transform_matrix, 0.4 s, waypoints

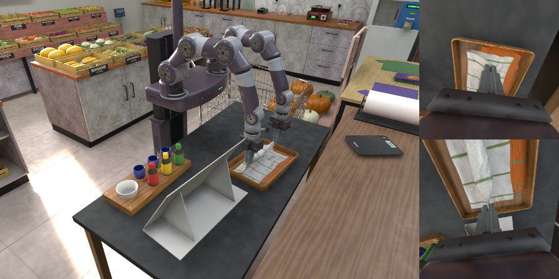R 459 -168 95, -1 0 -100, 99 -14 -1, 2. L 491 71 96, -2 0 -100, 99 -14 -2, 2. Base. Camera 857 -1102 836, -46 71 -54, 83 56 2
right matrix: 0.143 0.990 -0.007 0.459 0.990 -0.143 0.002 -0.168 0.001 -0.007 -1.000 0.095; gripper: 0.002
left matrix: 0.140 0.990 -0.024 0.491 0.990 -0.140 0.000 0.071 -0.003 -0.024 -1.000 0.096; gripper: 0.002
base: 0.000 0.000 0.000

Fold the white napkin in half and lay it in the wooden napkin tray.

right matrix: 0.151 0.989 0.005 0.502 0.989 -0.151 0.000 -0.174 0.000 0.005 -1.000 0.050; gripper: 0.001
left matrix: 0.140 0.990 -0.016 0.535 0.990 -0.140 -0.001 0.065 -0.003 -0.015 -1.000 0.050; gripper: 0.000
